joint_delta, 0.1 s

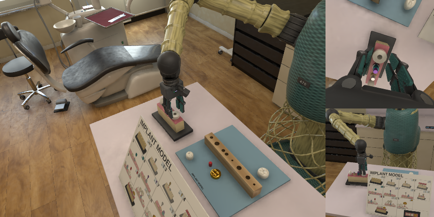R joints 119 39 61 104 -70 -76 -41, 735 -149 125, 0 -1 -100, 99 14 0, 46. Torso joints 584. Base. Camera 982 545 794, -20 -72 -66, -92 37 -12

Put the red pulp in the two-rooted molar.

R504499501502502503512482 B500500500
